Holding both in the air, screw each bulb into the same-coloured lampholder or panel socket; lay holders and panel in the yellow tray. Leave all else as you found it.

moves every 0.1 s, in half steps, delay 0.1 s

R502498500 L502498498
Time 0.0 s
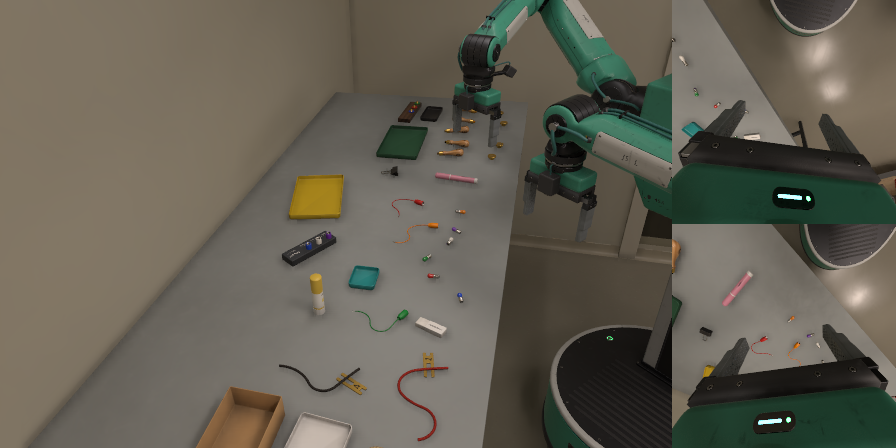C533 R580657575500600500554501416110e638585646 L596658473501600500555500416110e653614401

hold
R500498500498504500500
R495500503496510501500e495514505 L504498501
R489502508496516501500e494526515
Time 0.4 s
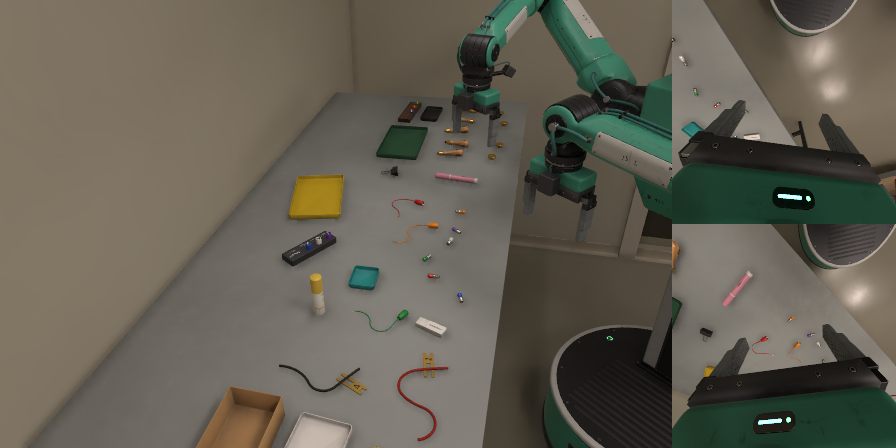C533 R579657575500600500554500416110e638585646 L596658473501600500555500416110e653614401

R484506512494522501500e491536519
R478508515490526499500e491542521
R473512516488532498500e489552523
R469516516488536498500e484560524
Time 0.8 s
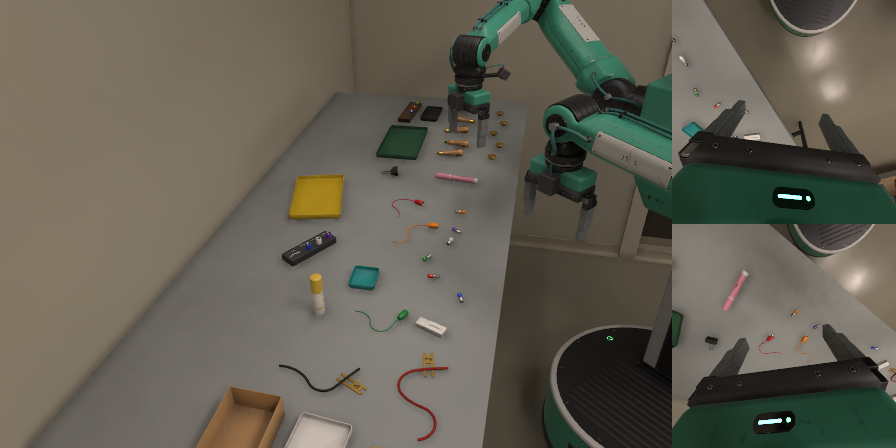C533 R575658578499600495540495409110e637592650 L596658473501600500555500416110e653614401

R465520515488540496500e479568523
R460526512487544494500e473574520
R458532508487546492500e467578516
R455536502487548490500e462580511
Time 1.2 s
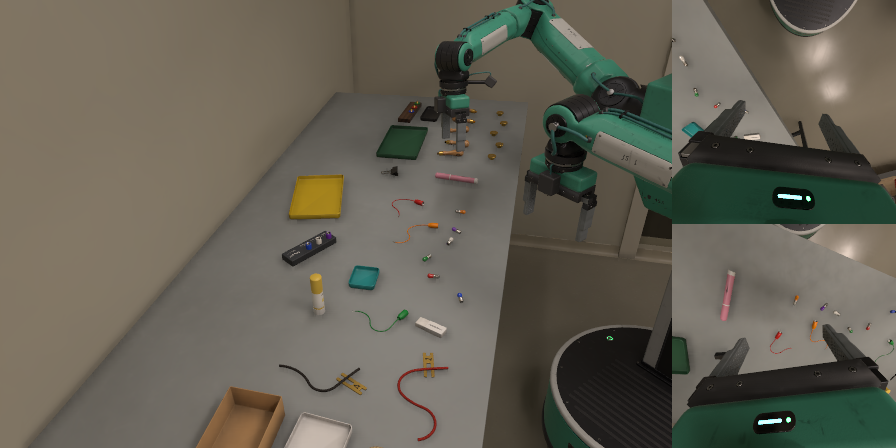C533 R568663581499599485512485402110e634606655 L596658473501600500555500416110e653614401

R452538495490548486500e453578503
R451540487492546485500e444576494
R450542481494546485500e441576488
R447540472496546485500e434570478
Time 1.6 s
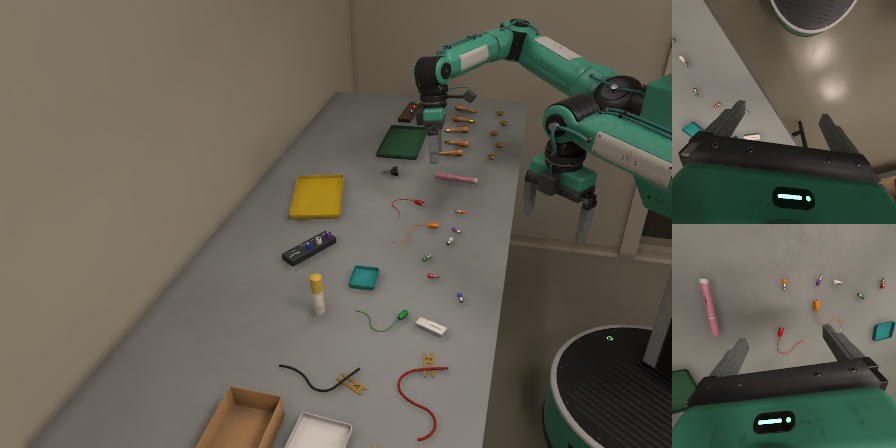C533 R557672581502597477476478405110e625622656 L596658473501600500555500416110e653614401

R447538464500544486500e431556472
R447534458504542486500e430544466
R448528454506540487500e429538458
R448520454508540489500e430532454
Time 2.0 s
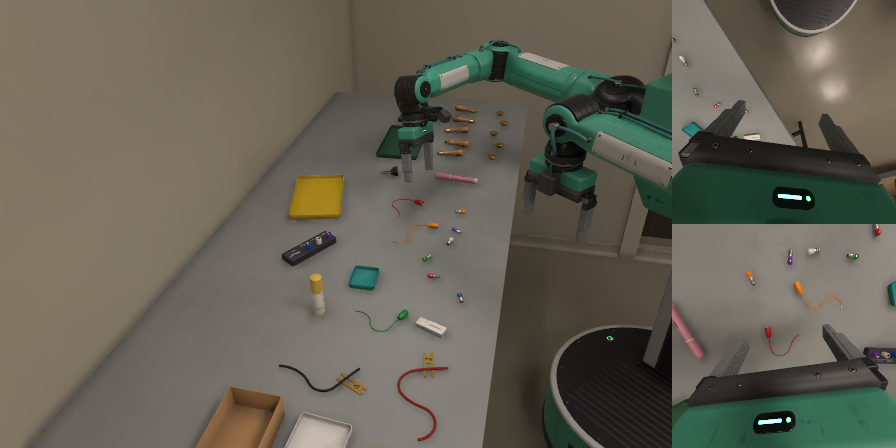C533 R544681573505597474441482421110e611634650 L596658473501600500555500416110e653614401

R450512454511538493500e434516450 Le500500502
R452504455513536496500e436506450
R450494454514536498500e435492444 Le497500504
R452492457516534498500e441486443
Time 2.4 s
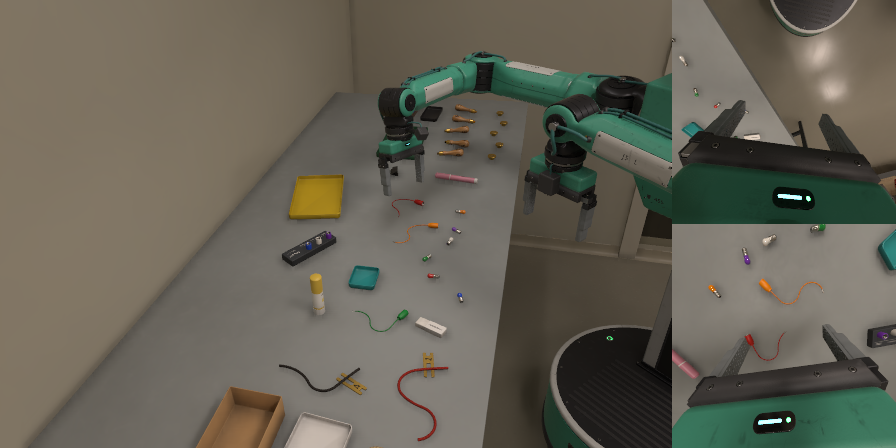C533 R533684563505598480421492439110e598638641 L596658473501600500555500416110e653613401

R458488468516530502500e452482451 Le497500504
R464484473514528504500e462476456
R467478477511526506500e465476459
R473478480511522506500e469478461
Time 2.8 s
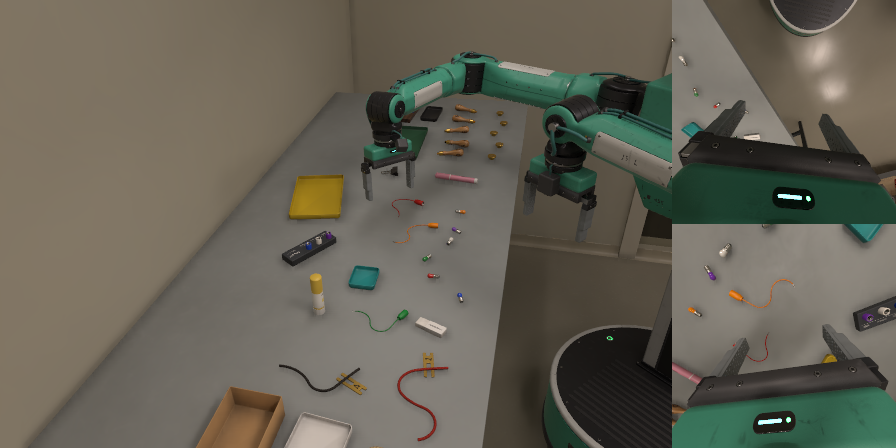C533 R524682557501599490410497457110e588634630 L596658473501600500555500416110e653613401

R478480485509518505500e476480468
R483482490507514505500e485482478
R489484494505510505500
R494490497504506503500
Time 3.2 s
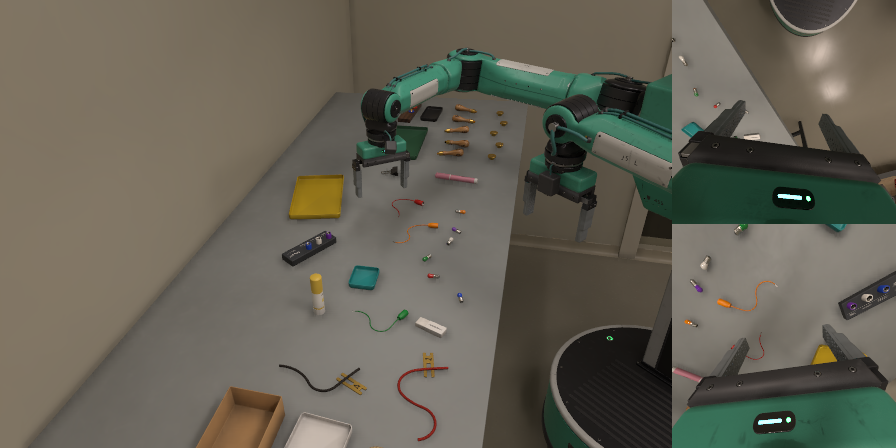C533 R519678554498600496405496468110e583630624 L596658473501600500555500416110e653613401

R498494498
hold
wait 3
R504496499
R506494499
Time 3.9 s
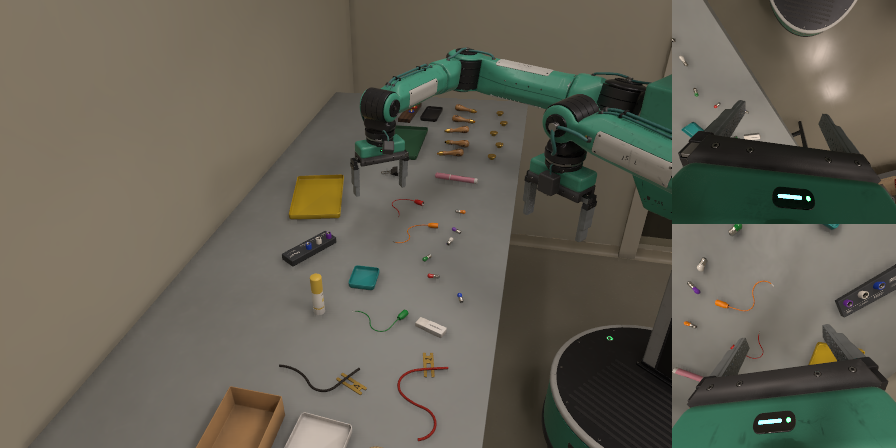C533 R518677553497600497405496470110e583629623 L596658473501600500555500416110e653613401

hold
hold
hold
R495500495500510500460 L498498498504494503460
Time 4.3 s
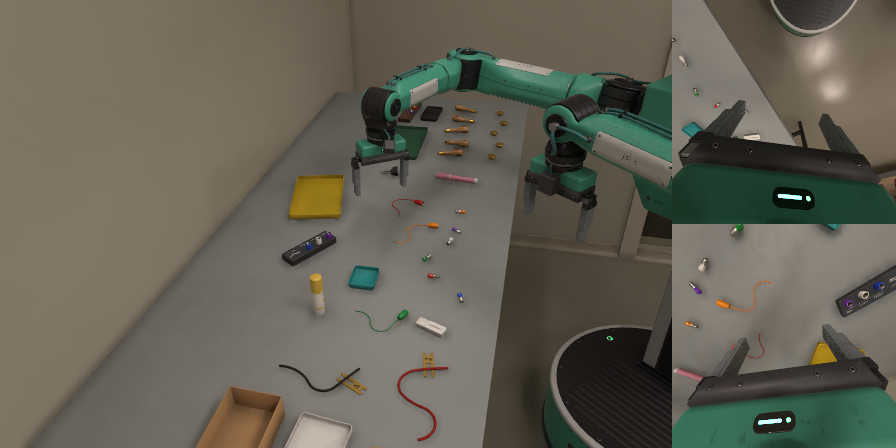C533 R518677553497600497405496470110e583629623 L596658473501600500555500416110e653613401

R483502492500522500460 L493496495507486507460
R464506485498538500460 L485496492514474512462
R448508480496554499471 L479494491522462515500
R437510475496566499500e469490447 L475492488530456516500
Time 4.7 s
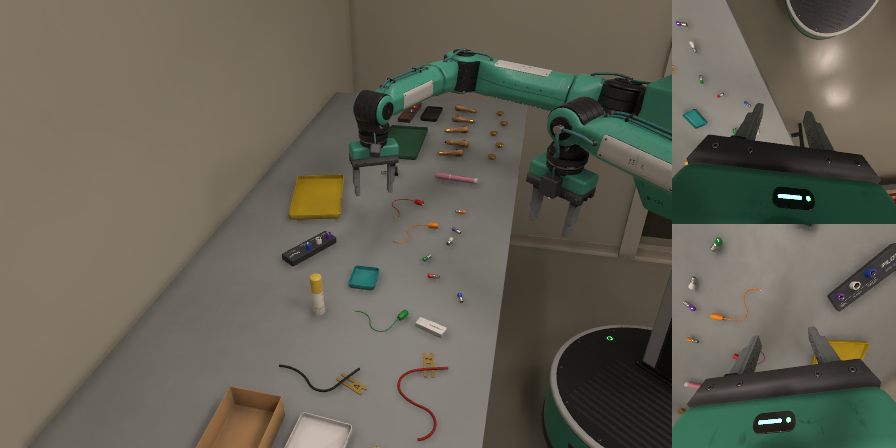C533 R513678551497600497401496490061e580629620 L593657472494600507566509425059e655615398

R433510474496572499500 L473492488532452515500
R431510474496572501500 L473490488535452513500
R431512474496570501500 L473490490537454511500
R429518474496564499500 L471490488539456510500
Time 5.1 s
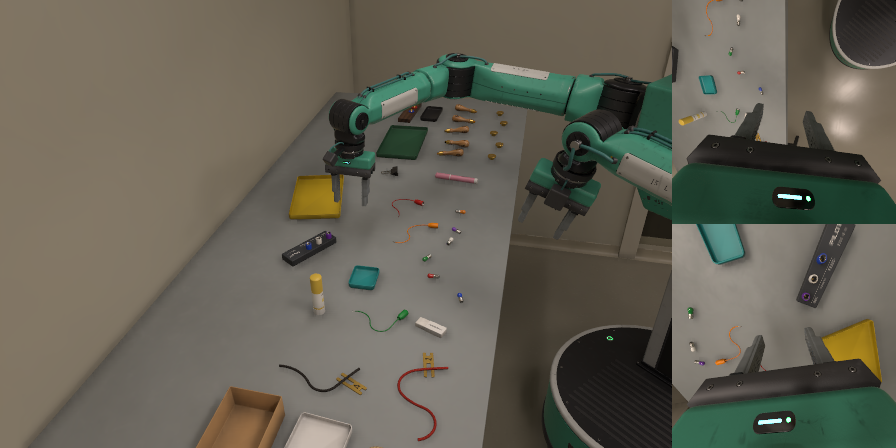C533 R500681547496600496406498535060e574628608 L588656470481595523583528452059e661620390

R429524472496554499500 L472490486539456508500
R433536474498536500500 L474488486542458504500
R439540477500520502500 L473486488544458502500
R456534482 L474488486546460501500e523542477
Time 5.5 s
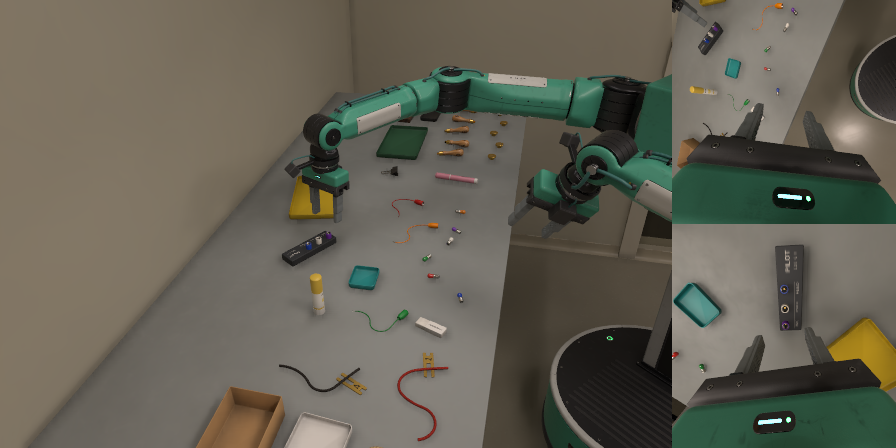C533 R485687541496600495426501568060e567630592 L582654467466585541591541491059e666629383

R473522488 L473488488547462499500
R488508496 L474486486549464497500
R498500498 L474486486549468497500
L474486484551470495500
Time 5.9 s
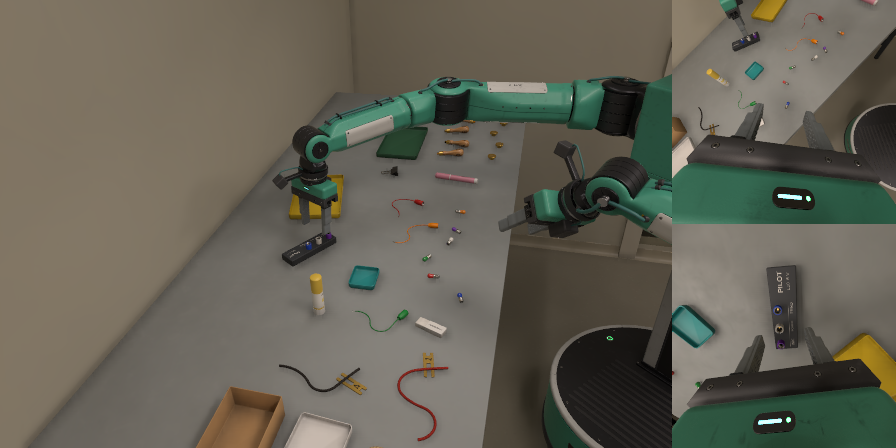C533 R477692539495600495428500570060e565633582 L574652464452566557587534535059e671637379

L476486486551472493500
L476486484552474491500
L480486487548478493500
L485490490535486495500
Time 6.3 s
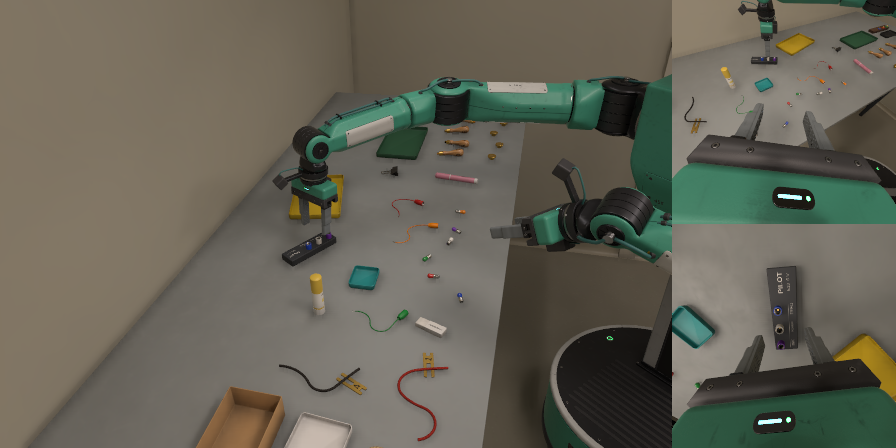C533 R477693538495600495428500570060e564634581 L569649461443549566580514558059e675648377

L491492493523492497500e502518502
L498496498512496498500e500508502
hold
hold
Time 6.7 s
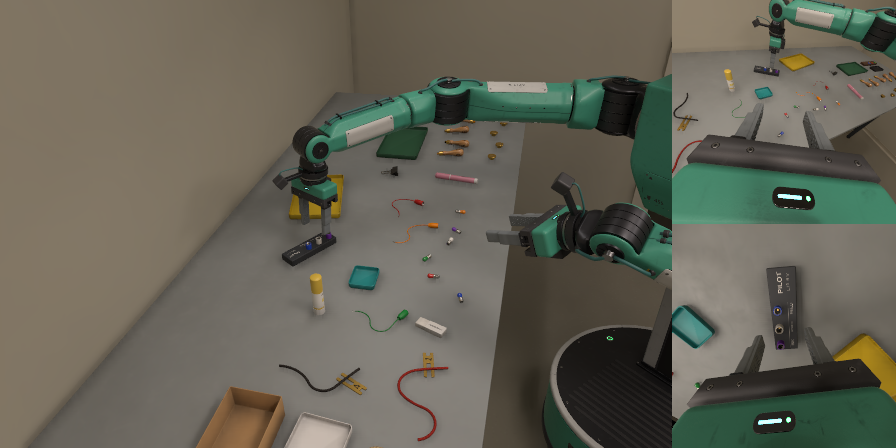C533 R477693538495600495428500570060e564633582 L567648460439537570576499566059e677653377

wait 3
L506496499
hold
L504496501
hold
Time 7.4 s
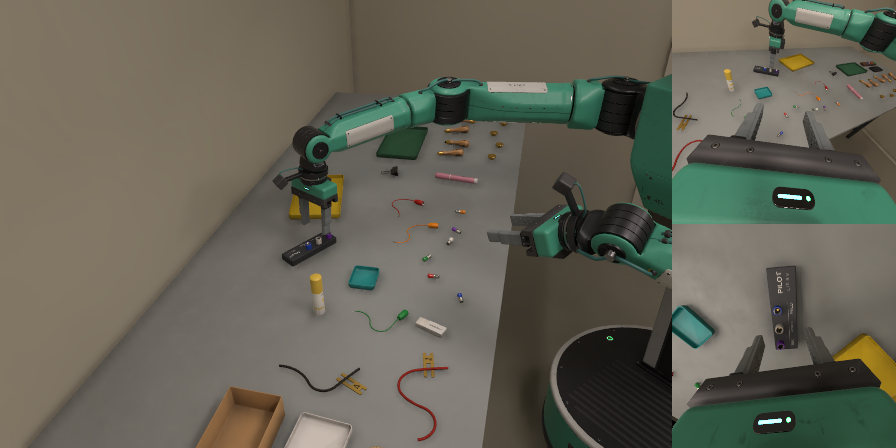C533 R477693538495600495428500570060e564633582 L567648460439537570575500566059e677653376

hold
R502504500500504500500
R502514500500508498500 L504498499
R504526503500512498500
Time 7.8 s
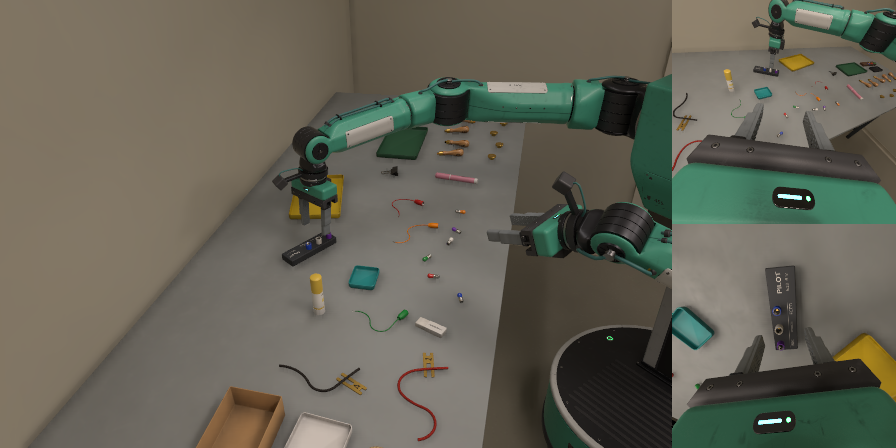C533 R477693538495600495429500571060e564634581 L567648460439537570576500566059e677653376

R504534501502514498500
R502534500502512500500e497514477
R502532498
R502526500500502500500
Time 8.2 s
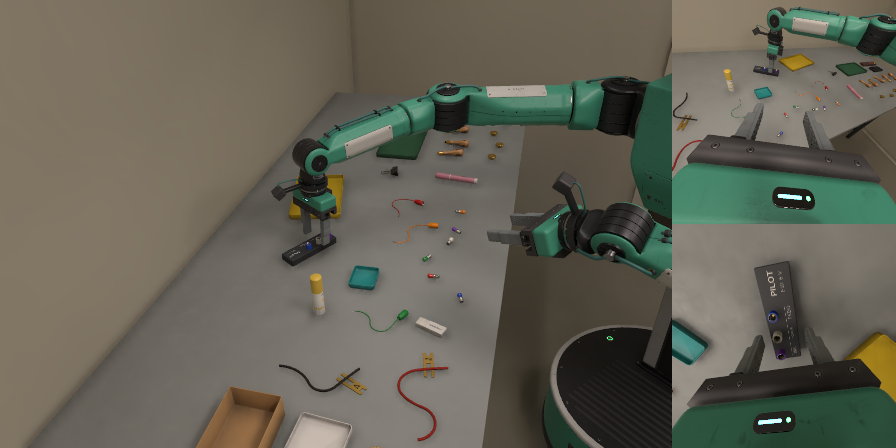C533 R477701539496600497436500577060e564637579 L567648460439537570576500566059e677653376

R502522500
R502516498
R504508499
R504500501
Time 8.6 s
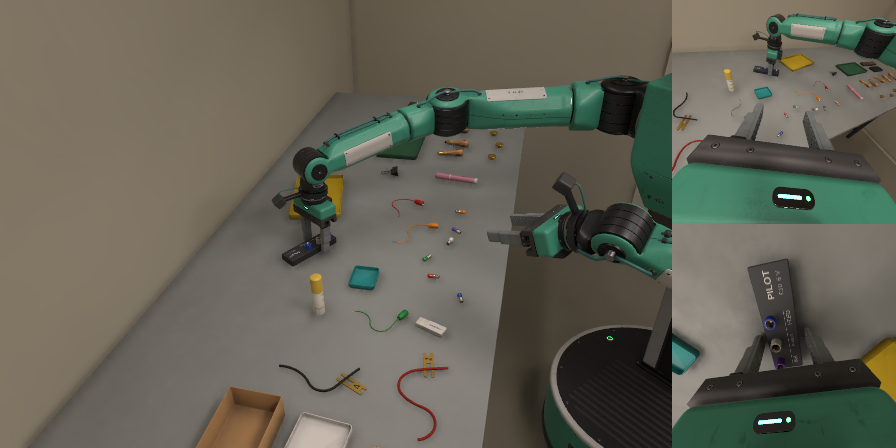C533 R477706539496600497436500577060e564639578 L567648460439537570576500566059e677653376

R504498501
hold
hold
R504496501500500500460
R504496501500500500460
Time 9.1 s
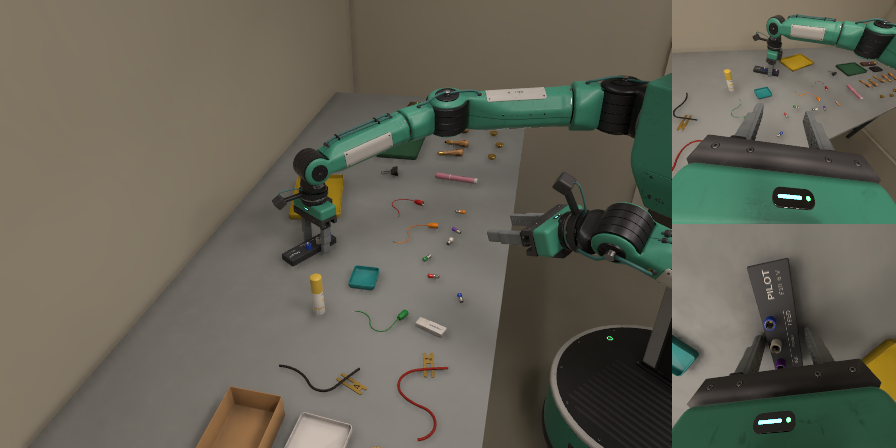C533 R477706539496600497436500577060e564639578 L567648460439537570576500566059e677653376

R504496501500500500460
R502496498500500502490
R504496499500500502490
R504496501500500500490
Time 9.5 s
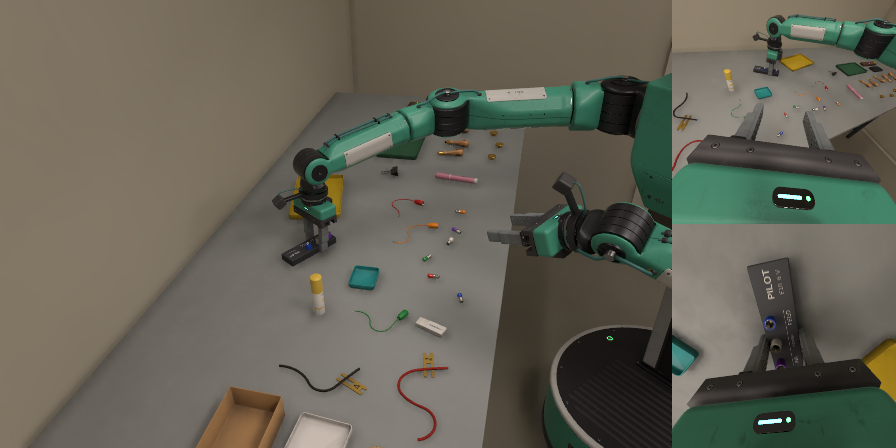C533 R477706539496600497436500577043e564639578 L567648460439537570576500566059e677653376

hold
hold
hold
hold
hold
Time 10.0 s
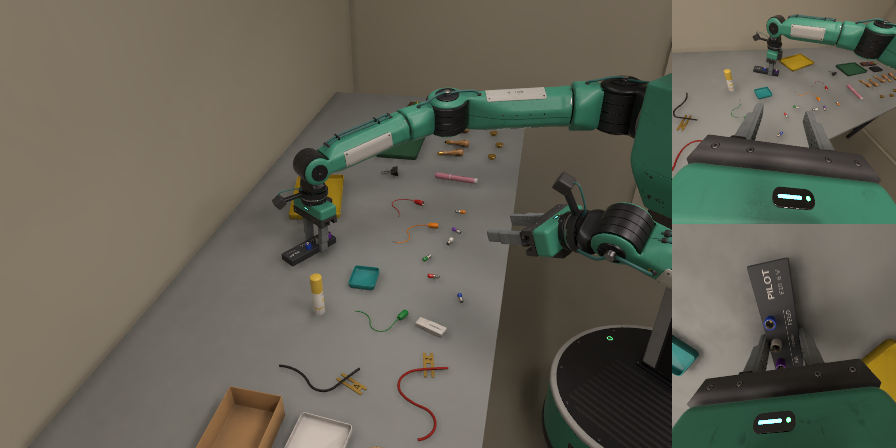C533 R477706539496600496436500577043e564639578 L567648460439537570576500566059e677653376

hold
R504478501
R506456499
R515426496500496500500
R526408488498488498500e505458511
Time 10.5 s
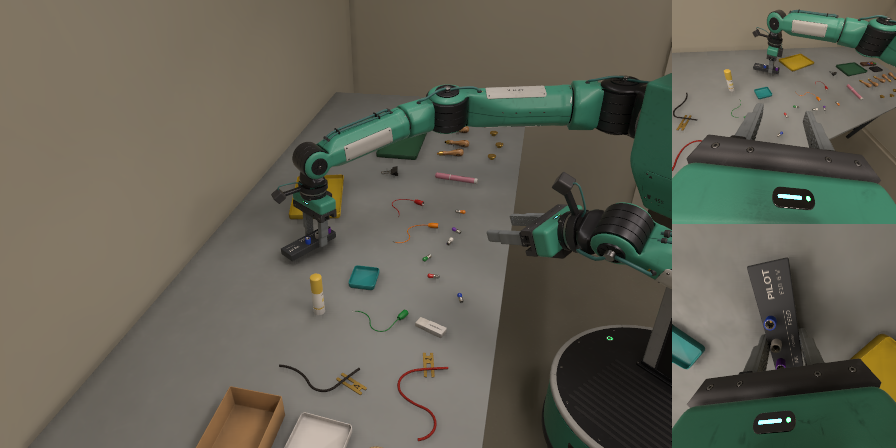C533 R477701539496600496436500577043e564638579 L567648460439537570576500566059e677653376

R549412467495470495500
R574430446493454493500
R593448428489442492500
R602458422485436492500e505490521
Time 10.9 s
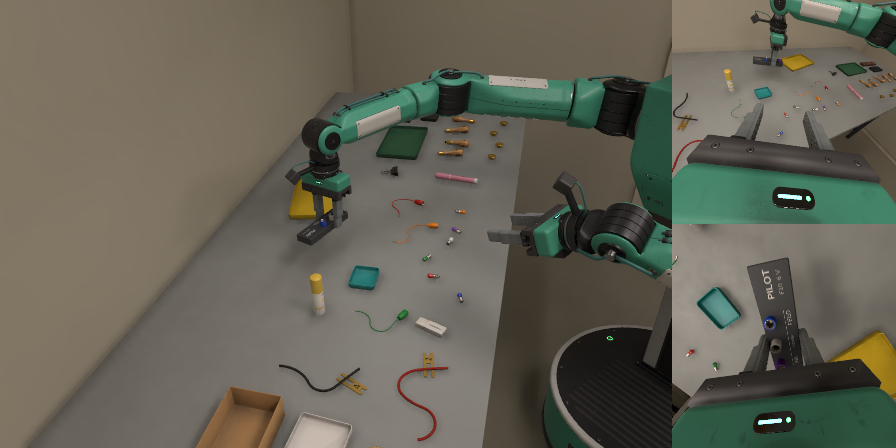C533 R488684530500600492419505559043e566630586 L567648460439537570576500566059e677653376

R605462416483432493500e504488513
R607460414483432493500
R607460414480432495500
R605458414478432497500
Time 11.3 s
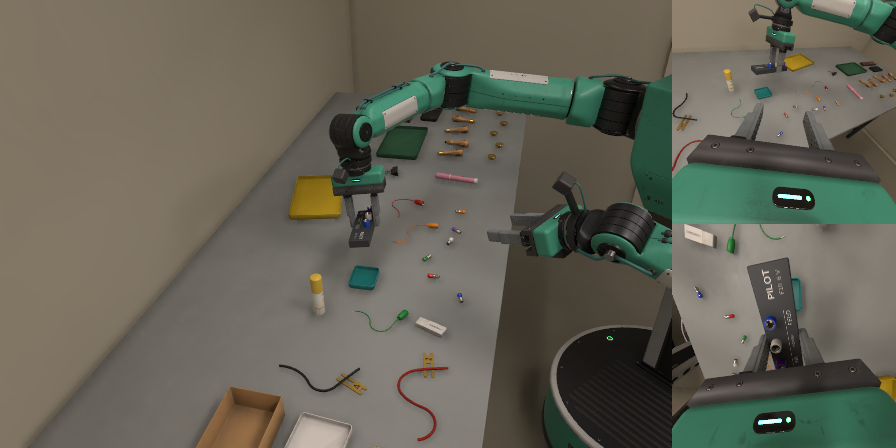C533 R507677515509598484403512519043e567627591 L567648460439537570576500566059e677653376

R607460416476434499500
R607460416476434501500e495498481
R607460414473434502500
R603458416473440502500
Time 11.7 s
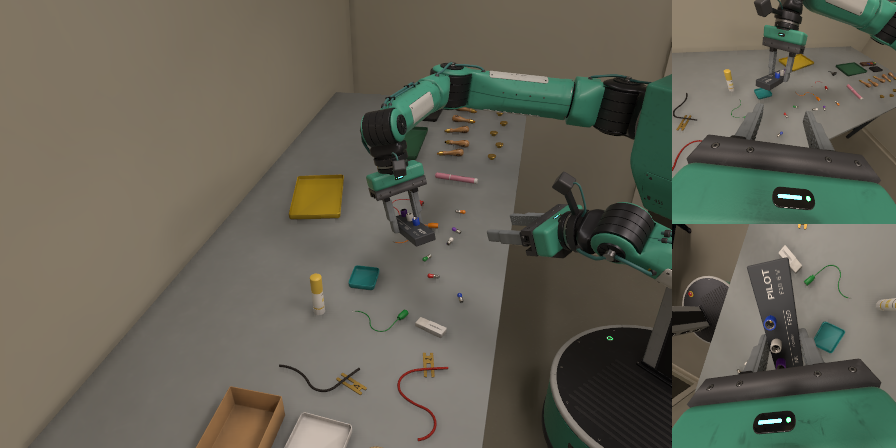C533 R528669498519595476405511470043e567627590 L567648460439537570576500566059e677653376

R590464424478452501500
R574466434482464501500
R551474453490480501500
R530484474e497492479
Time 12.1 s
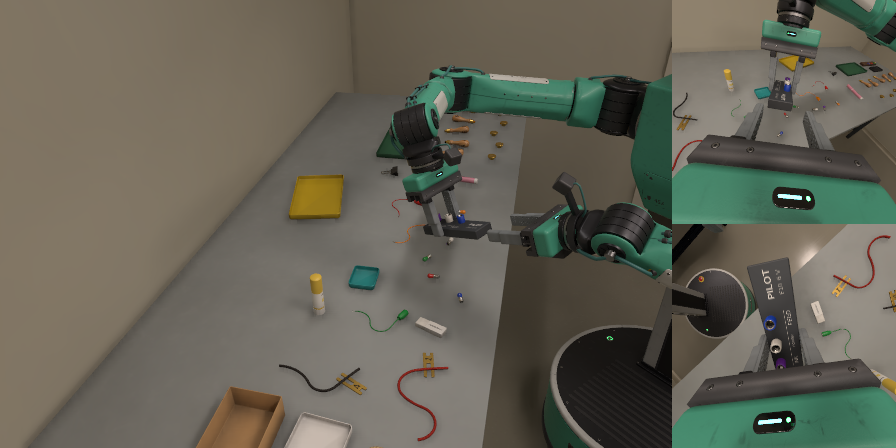C533 R548661481527591469424501436043e565628584 L567648460439537570576500566059e677653376

R514492488498498500500
hold
R502498500
hold
L502498500
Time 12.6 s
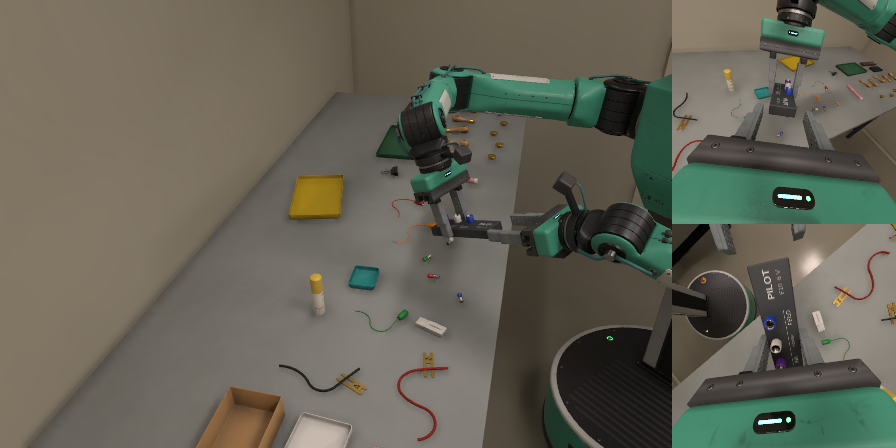C533 R550660479528591468425500434043e565627582 L567648460439537570576500566059e677653376

L499502504
L492510511
L480518523500498500500
L471524534
L465524544
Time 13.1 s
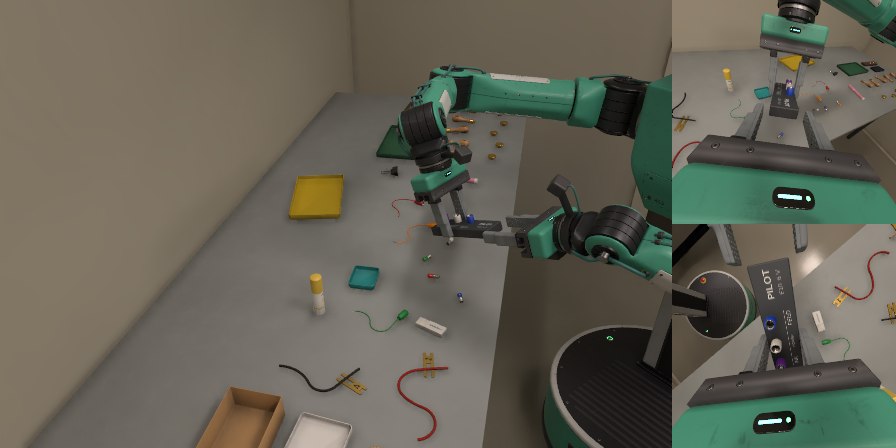C533 R550660479528591468424500434043e565627582 L565650462439537570575499566059e675654378

L465522544
L473516535
L483510522
L494504511
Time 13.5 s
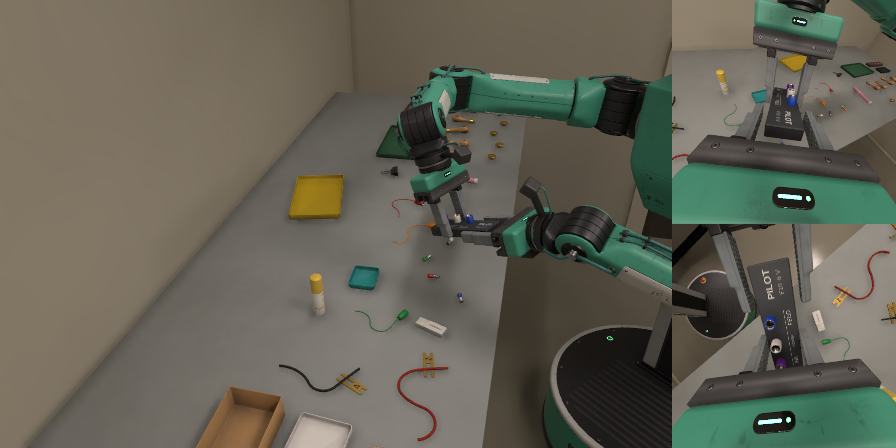C533 R550660479528591468424500434043e565627582 L558655470439538570575499566059e667656384

hold
hold
hold
L502496498502500500460
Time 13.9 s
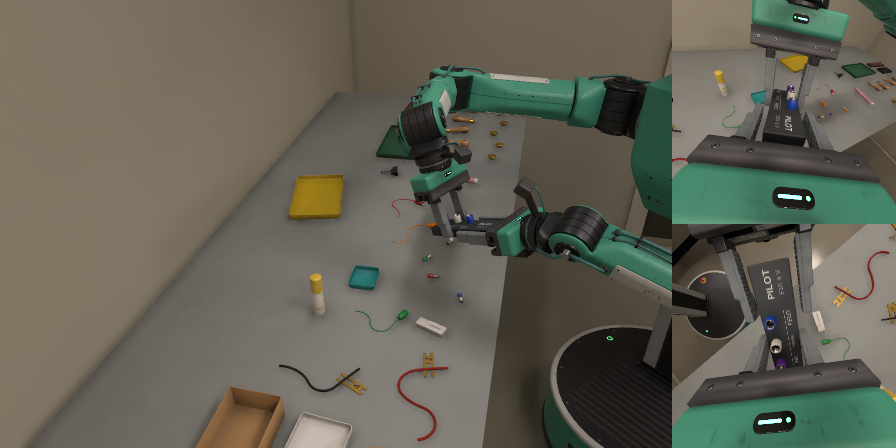C533 R550660479528591468424500434043e565627582 L556656472439538570575499566059e666656386

L502496498502500500460
L504498501500500500460
L504498501500500500490
L504498501500500500490
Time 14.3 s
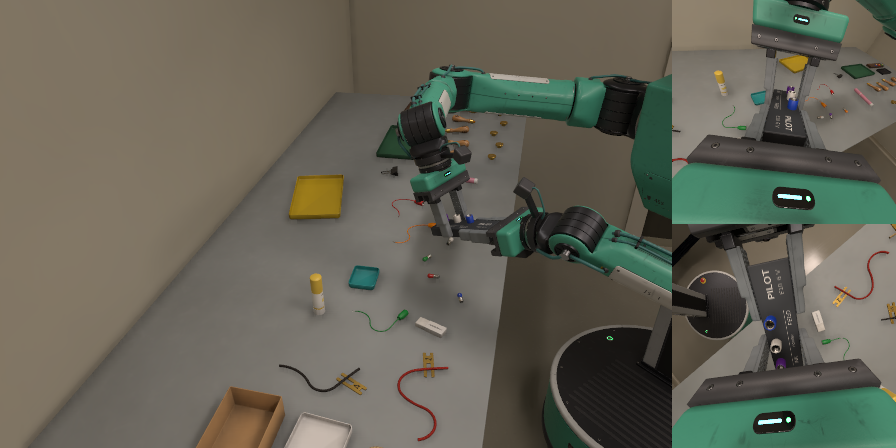C533 R550660479528591468424500434043e565627583 L556656472439537570575499566043e666656386

L504498501500500500490
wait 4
R502496498500500500511
hold
hold
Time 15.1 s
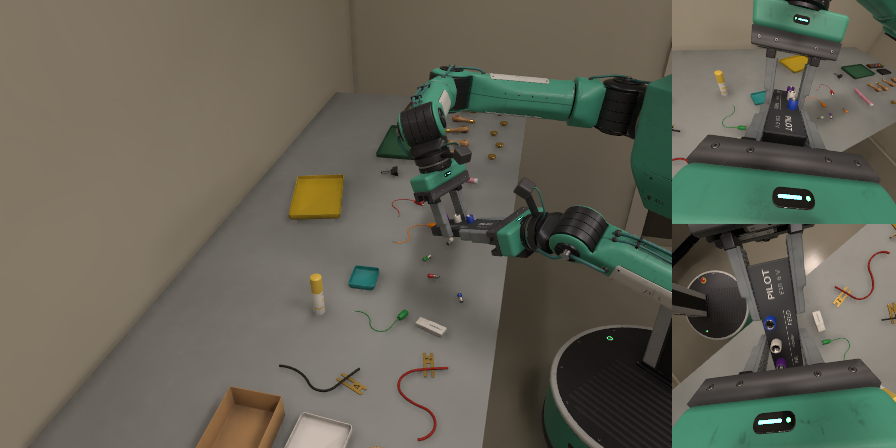C533 R550660479528591468425500434043e565627582 L556656472439537570575499566043e666656385

R504498501
L502496498
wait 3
R499488504
R497476510
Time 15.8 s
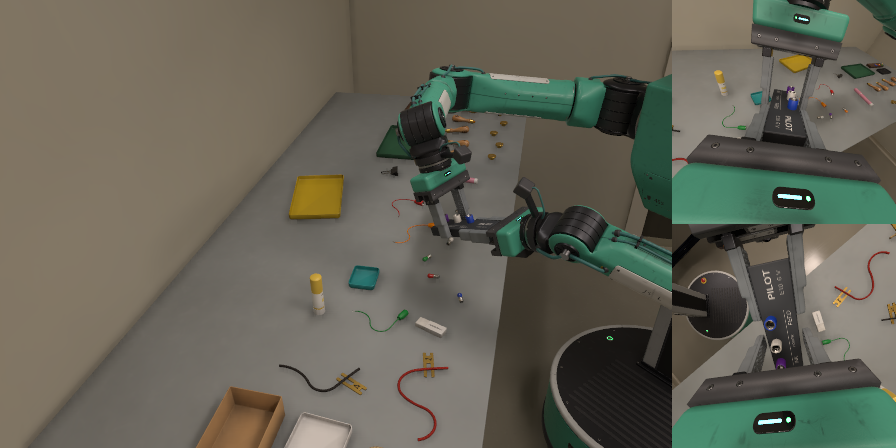C533 R550660479528591468425500434054e565627582 L556656472439537570575499566043e666656386

R493464521502500502500
R495466536505500505500
R504492557509500507500
R513526577513500510500
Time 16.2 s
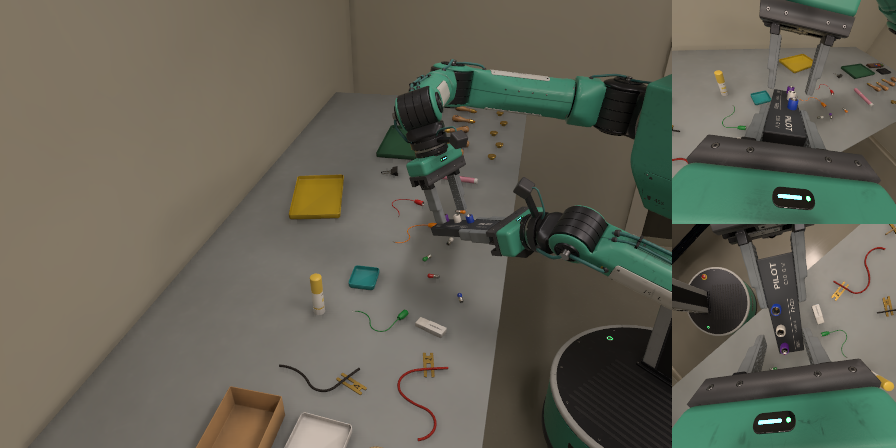C533 R549654485526592470424500434054e566624585 L556656472439537570575499566043e666656386

R521554594516502512500
R526566601518502515500e525512578
R531576607522500515500
R532572604520500515500 L503496494
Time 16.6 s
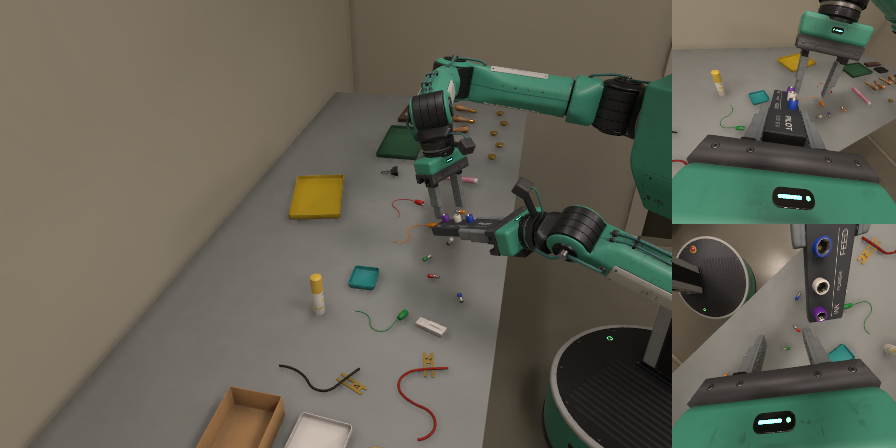C533 R552665504516597480424500435054e570626600 L556656472439537570575499566044e665657386

R528572601520500515500
R526572601518500515500
R526570599516500514500
R527570597514502512500
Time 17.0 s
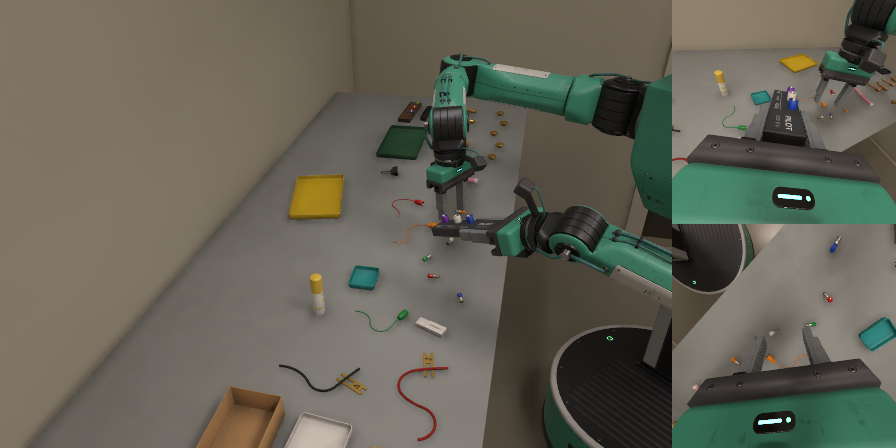C533 R558681526505600493424500435054e578631617 L556656472439537570575499566043e666656385

R524564588511502508500
R521560578508500503500
R516542557
R511526534
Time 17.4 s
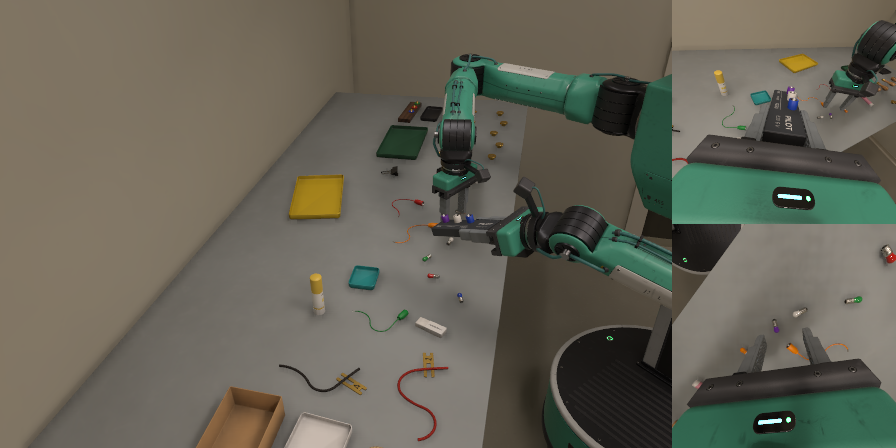C533 R562693542500600500423500436054e588636631 L556656472439537570575499566043e666657386

R506510515
R503502505
hold
hold
R502498498500500500468
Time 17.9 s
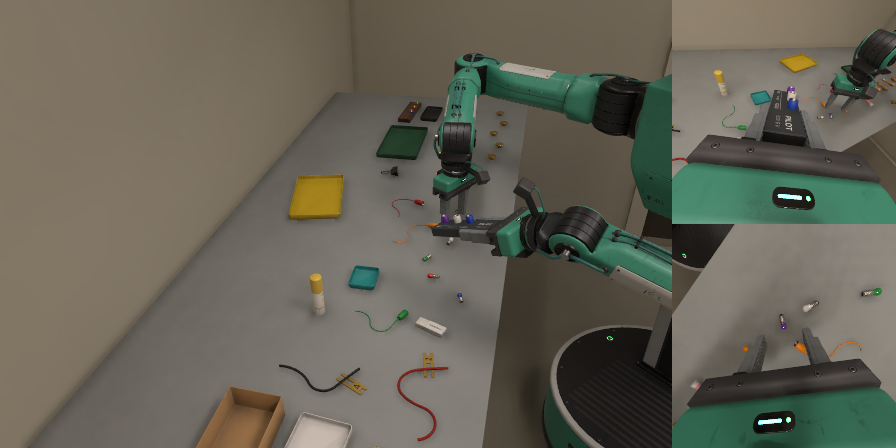C533 R563697547500600500423500436054e592637634 L556656472439537570575499566043e666657386

hold
hold
hold
R502498500
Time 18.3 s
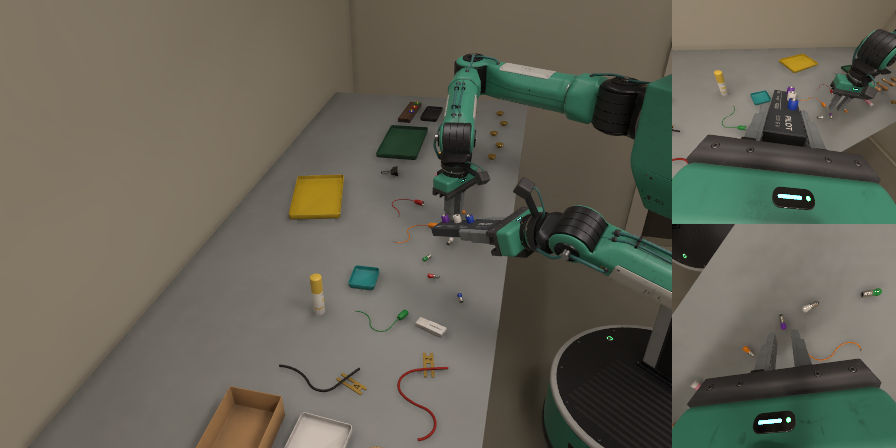C533 R563697546501600500423500436022e592637634 L556656472439537570575499566043e666657386

R502500500
R502508500500498502500
R502522500500496502500
R502532502
R500536502500496500500
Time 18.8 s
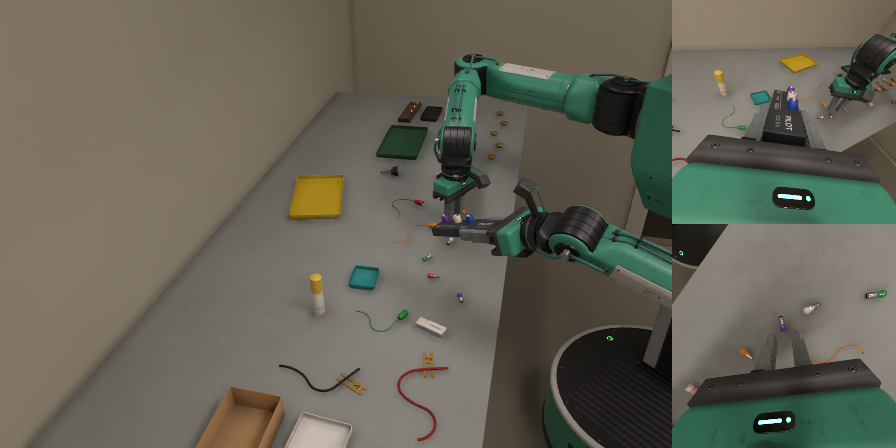C533 R563701547500600500424500434022e592638634 L556656472439537570575499566043e666657386

R500532500
R504520501
R504508501
hold
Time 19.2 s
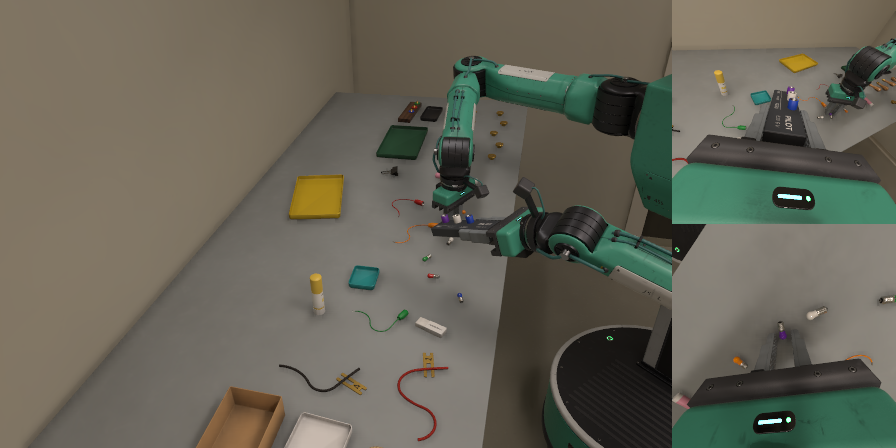C533 R563707547500600500425500433022e591639634 L556656472439537570575499566043e666657386

hold
hold
R502498498500500500478
hold
R502496500
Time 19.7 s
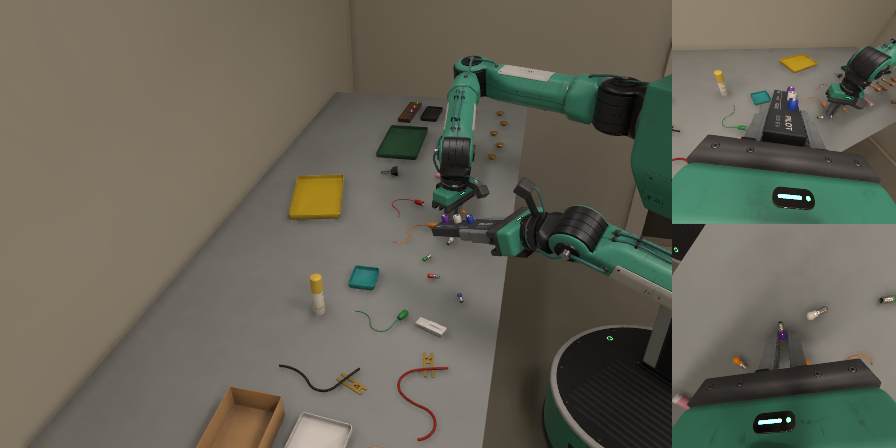C533 R563707547500600500425500433010e591639634 L556656472439537570575499566043e666657386

hold
hold
hold
hold
R502480498
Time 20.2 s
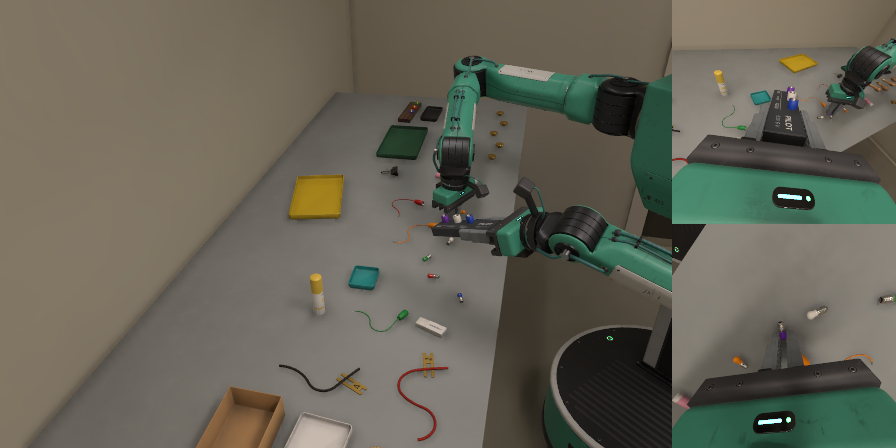C533 R563707547500600500425500433009e592639634 L556656472439537570575499566043e666657386

R503460496498498502500
R496442487495494507500e500486500
R490434474490486513500e500486498
R480444455482476524500e498490498
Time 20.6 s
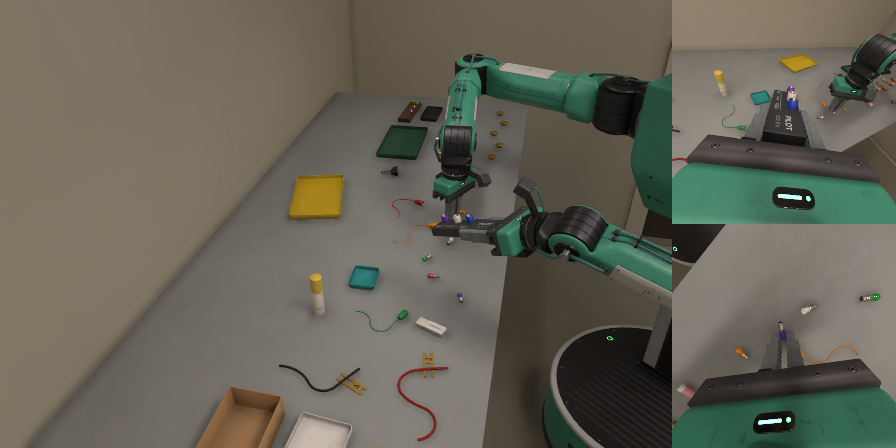C533 R562698545496600497428495431009e592638635 L556656472439537570575499566043e666656386

R472458439477470533500e497496495
R469460431474466541500e497496495
R470460429476464543500
R471456431477464545500
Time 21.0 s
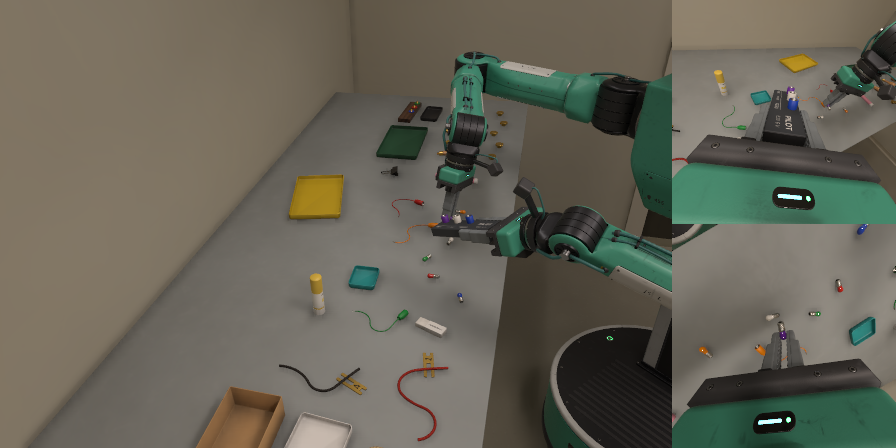C533 R555689533475594478449468420009e592636634 L556656472439537570575499566043e666656386

R471452431479466548500
R473446434481468550500
R477442436484470552500
R480438439486472555500
